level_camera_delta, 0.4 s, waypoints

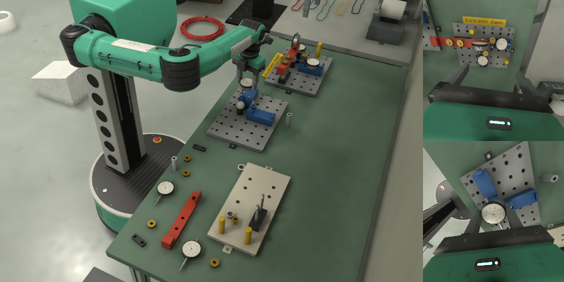R 127 895 1197, 0 100 0, 76 0 -65, 55. L 392 755 1499, 0 100 0, 53 0 85, 110. Base. Camera 1028, 0 71 71, 100 0 0

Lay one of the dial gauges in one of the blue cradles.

R515542539500500500490 L500500500 B500500500
